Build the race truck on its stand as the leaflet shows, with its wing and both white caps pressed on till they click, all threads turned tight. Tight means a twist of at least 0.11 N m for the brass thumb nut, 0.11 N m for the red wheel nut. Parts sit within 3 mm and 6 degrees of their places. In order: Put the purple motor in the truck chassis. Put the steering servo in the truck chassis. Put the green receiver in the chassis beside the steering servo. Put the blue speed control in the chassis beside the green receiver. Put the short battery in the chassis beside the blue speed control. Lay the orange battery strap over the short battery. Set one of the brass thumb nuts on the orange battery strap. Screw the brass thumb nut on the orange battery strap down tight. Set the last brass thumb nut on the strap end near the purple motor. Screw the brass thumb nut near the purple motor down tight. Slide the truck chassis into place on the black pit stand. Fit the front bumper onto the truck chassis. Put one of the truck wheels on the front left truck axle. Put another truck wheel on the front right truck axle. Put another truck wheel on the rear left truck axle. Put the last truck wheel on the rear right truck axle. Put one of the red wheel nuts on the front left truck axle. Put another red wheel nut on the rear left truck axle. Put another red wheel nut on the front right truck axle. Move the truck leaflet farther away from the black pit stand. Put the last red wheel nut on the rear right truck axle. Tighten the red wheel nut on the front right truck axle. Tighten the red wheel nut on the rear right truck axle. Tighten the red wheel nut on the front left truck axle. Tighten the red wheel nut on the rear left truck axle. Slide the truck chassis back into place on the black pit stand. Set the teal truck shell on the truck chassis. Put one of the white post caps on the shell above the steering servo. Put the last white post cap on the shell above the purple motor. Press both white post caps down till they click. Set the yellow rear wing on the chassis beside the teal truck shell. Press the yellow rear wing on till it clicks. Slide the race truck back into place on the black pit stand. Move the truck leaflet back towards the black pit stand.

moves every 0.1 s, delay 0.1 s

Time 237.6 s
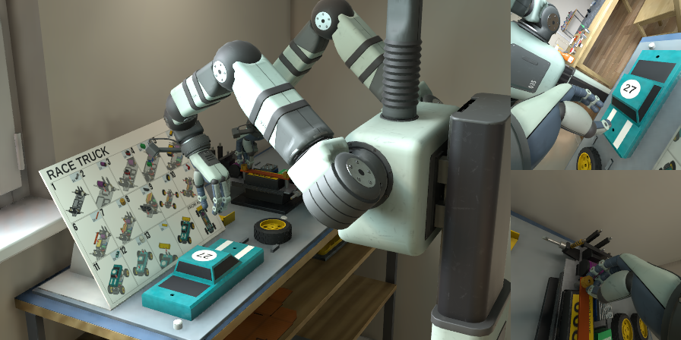C520 R492662713501600500456501590002t509533603i521551605m504542601r491536547e541561662 L476652620501600501427500568024t513479604i520443606m505443606r491466555e493569585

hold
Rt507514495i497490497m501500500
Rt506504499i498497499m501506502r501499504
Rt506492501i499503499m501513503r501498507
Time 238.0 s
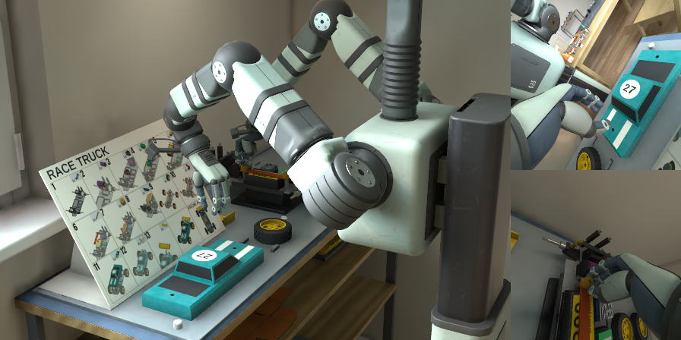C520 R491662712501600500456501590002t507533603i521551606m505544602r491536548e541561662 L475652620501600501427500568024t513479604i520443606m505443606r491466555e493569585

Rt506488502i499506500m500514503r500500506
Rt506489502i499506500r500499505
Rt506491501
Rt504493500
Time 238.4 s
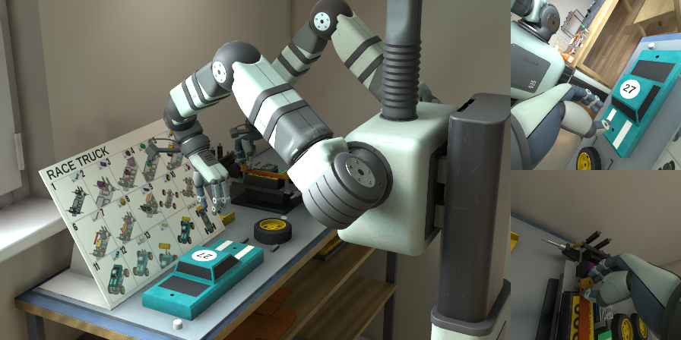C520 R491662712501600500456501590023t513521605i520556605m505557605r492534555e541561662 L475652620501600501427500568024t513479604i520443606m505443606r491466555e493569585

Rt501498500
Rt499502500
Ri500503501
R500499499500493500500
R500500499500481500500t499501500
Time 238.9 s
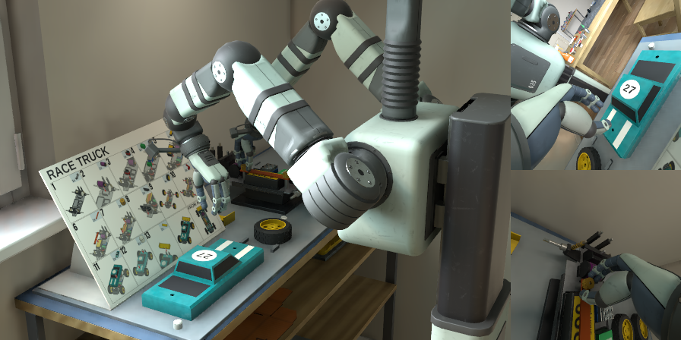C520 R491662712501600500455501589024t513520605i519556605m505557605r492534556e541561663 L475652620501600501427500568024t513479604i520443606m505443606r491466555e493569585

R500500500500467500500i501503500
R501500500500456500500
R501500500500449501500
R501500499500447501500i501503501
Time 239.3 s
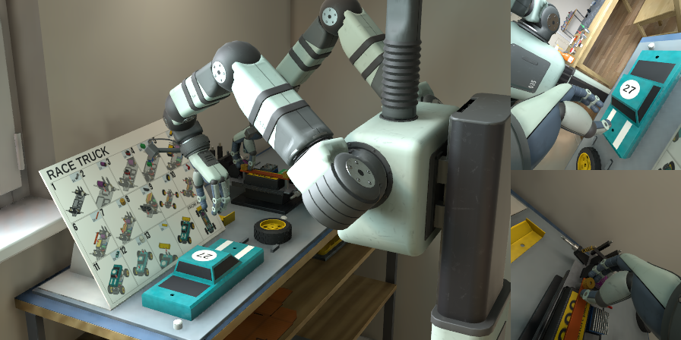C520 R491662712501600500418501557024t513521605i520558605m505557605r492534556e551560673 L475652620501600501427500568024t513479604i520443606m505443606r491466555e493569585

R501500499500451501500i500501501
R500500499500459500500i500499500
R500500499500472500500i500498499
R501500499500487500500m501503501
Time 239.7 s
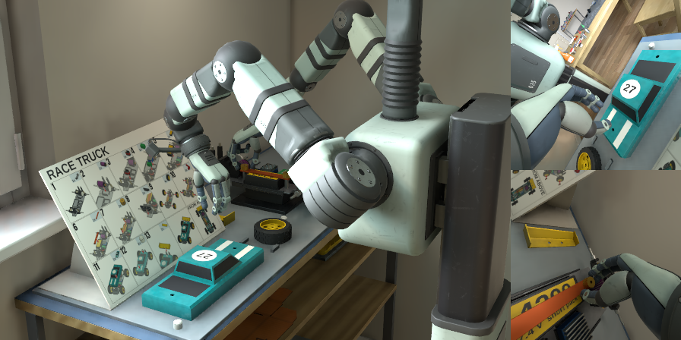C520 R491662712499600501400499496023t513521605i520559606m505555604r492534556e555566684 L475652620501600501427500568024t513479604i520443606m505443606r491466555e493569585

Ri500499500
R501500498m501504502
hold
R500500499500500500500t500504500i500497500m500498501
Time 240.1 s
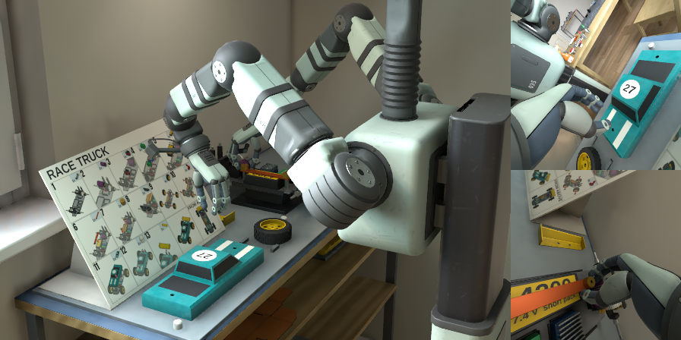C520 R491662712499600500401499489024t513521605i520558605m506557605r492534556e555567684 L475652620501600501427500568024t513479604i520443606m505443606r491466555e493569585

Rt500505500i500495500m499495500
Rt500505500i500495500m499494500
Rt500505500i500495500m500494500
Rt500505500i499500500m500495500
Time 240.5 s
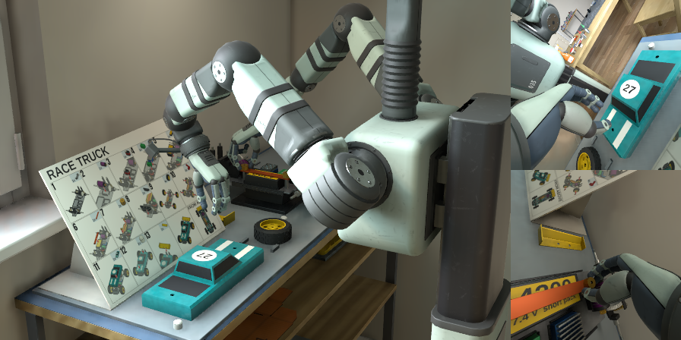C520 R490662712499600500401499489015t513526605i520554606m505552606r492534556e555567684 L475652620501600501427500568024t513479604i520443606m505443606r491466555e493569585

Rt500503499i499497499m500498499
Rt501510496i499493498m499495497r500500498
Rt502517494i498489497m499492496
Rt502513496i498491498m500494497r500500497
Ri498492497
R501499498500504500500t503512496r500500498
